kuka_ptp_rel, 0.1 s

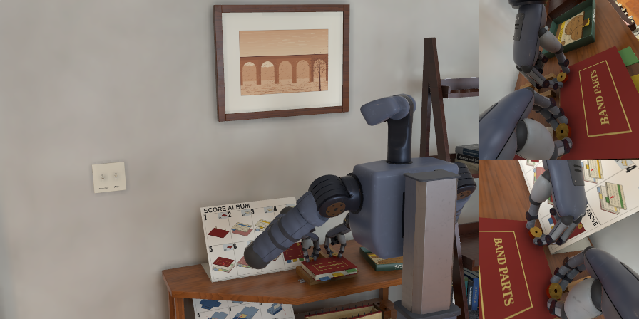R joints 46 29 -69 103 40 -61 23, 496 -11 68, -1 -1 -100, 71 71 -1, 17, tips 13 29 124, 23 63 125, 6 61 125, -10 41 58, -21 41 52. L joints 33 35 -45 101 62 -66 -25, 493 100 69, 0 1 -100, -39 92 1, 17, tips 15 -30 125, 24 -63 125, 6 -62 125, -9 -41 58, -21 -41 53. Torso joints 729. Base. Camera -1315 901 886, 94 -27 -20, -28 -96 -3

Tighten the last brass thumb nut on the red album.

R: PTP_REL {A1 -2.35, A2 -3.18, A3 1.18, A4 0.75, A5 -8.59, A6 -8.16, A7 11.44}
R: GRIP(2.6)
R: SET_ring({ring_x -1.0, ring_y 0.2, ring_z -1.3})
R: SET_little({little_x -0.4, little_y 1.4, little_z -0.2})
L: PTP_REL {A1 3.23, A2 -1.72, A3 -1.45, A4 -5.44, A5 6.66, A6 -4.74, A7 -13.47}
L: GRIP(2.7)
